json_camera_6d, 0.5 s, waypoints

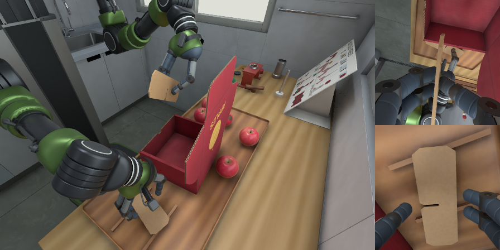R -113 203 472, -1 74 67, -75 44 -49, 63, tips 0 -40 146, 12 39 147, -12 39 146. L -42 -100 483, -33 93 16, 90 36 -24, 0, tips 0 8 145, 12 -7 146, -12 -6 146. Base. Camera 528, 1 -74 -67
{"right": {"position": [-0.113, 0.203, 0.472], "rotation": [0.664, 0.508, -0.548, -0.747, 0.444, -0.494], "gripper": 0.063, "thumb": [0.000, -0.040, 0.146], "index": [0.012, 0.039, 0.147], "middle": [-0.012, 0.039, 0.146]}, "left": {"position": [-0.042, -0.100, 0.483], "rotation": [0.277, -0.063, 0.959, 0.904, 0.357, -0.238], "gripper": 0.000, "thumb": [0.000, 0.008, 0.145], "index": [0.012, -0.007, 0.146], "middle": [-0.012, -0.006, 0.146]}, "base": [0.000, 0.000, 0.000]}

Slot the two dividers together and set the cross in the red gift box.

{"right": {"position": [-0.112, 0.234, 0.500], "rotation": [0.663, 0.507, -0.551, -0.748, 0.443, -0.494], "gripper": 0.063, "thumb": [0.000, -0.041, 0.146], "index": [0.012, 0.039, 0.147], "middle": [-0.012, 0.040, 0.146]}, "left": {"position": [-0.042, -0.101, 0.483], "rotation": [0.277, -0.063, 0.959, 0.903, 0.357, -0.238], "gripper": 0.000, "thumb": [0.000, -0.009, 0.136], "index": [0.012, 0.008, 0.140], "middle": [-0.012, 0.009, 0.139]}, "base": [0.000, 0.000, 0.000]}
